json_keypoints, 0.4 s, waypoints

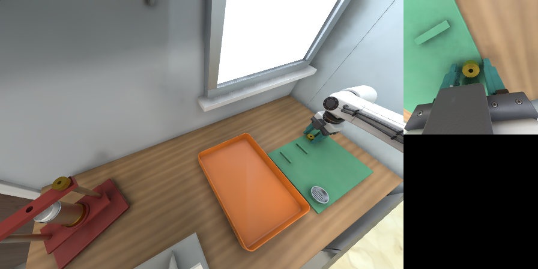R 825 -365 27, 0 0 -100, 100 9 0, 46. Base. Head -6 54. Camera 515 188 551, 58 -6 -81, -10 -99 0
{"arm": {"points": [825.2, -364.9, 147.4, 791.8, -367.8, 27.5, 858.0, -361.9, 27.3]}, "base": [0.0, 0.0, 0.000], "head": [-0.101, 0.949]}

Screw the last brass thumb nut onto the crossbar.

{"arm": {"points": [825.2, -364.9, 147.5, 805.2, -366.4, 27.5, 844.5, -363.0, 27.4]}, "base": [0.2, -0.1, 0.000]}
